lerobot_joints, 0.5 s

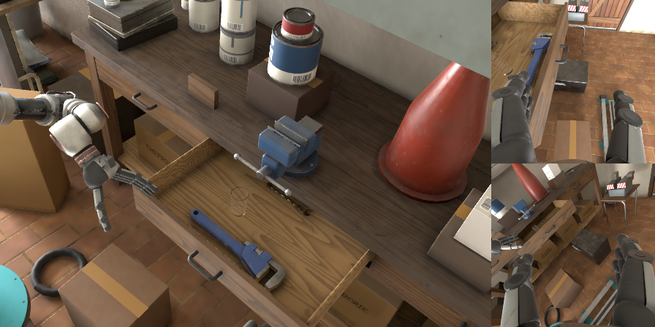R joints 33 9 -15 124 56 -84 104, 609 -54 253, 43 82 -37, 72 -56 -41, 126, tips 0 -75 145, 23 74 147, 0 74 147, -23 74 147. L joints -22 48 41 138 -131 75 -73, 454 448 169, 80 8 -60, 7 -100 -5, 126, tips 0 76 145, 23 -74 147, 0 -74 147, -23 -74 147. Torso joints 559. Camera 1127 57 1138, -42 54 -73, 74 67 7
{"right_j1.pos": 32.8, "right_j2.pos": 9.3, "right_j3.pos": -15.3, "right_j4.pos": 123.8, "right_j5.pos": 56.0, "right_j6.pos": -84.3, "right_j7.pos": 104.0, "right_grip.pos": 100, "right_thumb_x.pos": 0.0, "right_thumb_y.pos": -75.3, "right_thumb_z.pos": 145.1, "right_index_x.pos": 23.0, "right_index_y.pos": 73.6, "right_index_z.pos": 146.7, "right_middle_x.pos": 0.0, "right_middle_y.pos": 73.6, "right_middle_z.pos": 146.7, "right_ring_x.pos": -23.0, "right_ring_y.pos": 73.6, "right_ring_z.pos": 146.7, "left_j1.pos": -22.2, "left_j2.pos": 48.1, "left_j3.pos": 40.9, "left_j4.pos": 138.3, "left_j5.pos": -130.7, "left_j6.pos": 75.2, "left_j7.pos": -72.7, "left_grip.pos": 100, "left_thumb_x.pos": 0.0, "left_thumb_y.pos": 75.7, "left_thumb_z.pos": 144.9, "left_index_x.pos": 23.0, "left_index_y.pos": -74.1, "left_index_z.pos": 146.5, "left_middle_x.pos": 0.0, "left_middle_y.pos": -74.1, "left_middle_z.pos": 146.5, "left_ring_x.pos": -23.0, "left_ring_y.pos": -74.1, "left_ring_z.pos": 146.5, "t1.pos": 558.7}

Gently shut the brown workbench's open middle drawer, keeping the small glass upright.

{"right_j1.pos": 32.9, "right_j2.pos": 9.3, "right_j3.pos": -15.2, "right_j4.pos": 123.8, "right_j5.pos": 56.2, "right_j6.pos": -84.3, "right_j7.pos": 103.9, "right_grip.pos": 100, "right_thumb_x.pos": 0.0, "right_thumb_y.pos": -75.3, "right_thumb_z.pos": 145.1, "right_index_x.pos": 23.0, "right_index_y.pos": 73.6, "right_index_z.pos": 146.8, "right_middle_x.pos": 0.0, "right_middle_y.pos": 73.6, "right_middle_z.pos": 146.8, "right_ring_x.pos": -23.0, "right_ring_y.pos": 73.6, "right_ring_z.pos": 146.8, "left_j1.pos": 14.4, "left_j2.pos": 54.8, "left_j3.pos": -5.8, "left_j4.pos": 132.8, "left_j5.pos": -150.6, "left_j6.pos": 102.6, "left_j7.pos": -53.2, "left_grip.pos": 100, "left_thumb_x.pos": 0.0, "left_thumb_y.pos": 75.8, "left_thumb_z.pos": 144.9, "left_index_x.pos": 23.0, "left_index_y.pos": -74.1, "left_index_z.pos": 146.5, "left_middle_x.pos": 0.0, "left_middle_y.pos": -74.1, "left_middle_z.pos": 146.5, "left_ring_x.pos": -23.0, "left_ring_y.pos": -74.1, "left_ring_z.pos": 146.5, "t1.pos": 558.3}
